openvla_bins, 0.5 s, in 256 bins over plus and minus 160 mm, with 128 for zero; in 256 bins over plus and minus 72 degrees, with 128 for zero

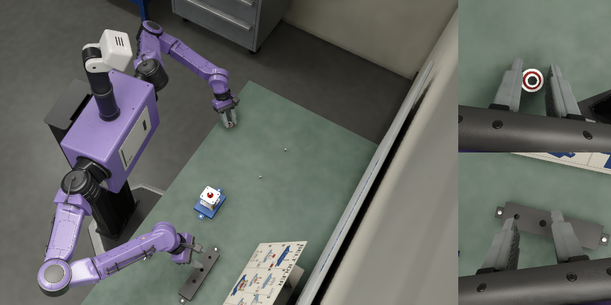R -105 366 1672, 49 49 72, -13 86 -49, 41. L 4 -130 2074, 22 81 54, -86 42 -28, 30. Base. Camera 1775, 4 -49 -87

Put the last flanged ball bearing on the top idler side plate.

128 128 128 128 128 128 110 128 128 128 128 128 128 0 128 128 128
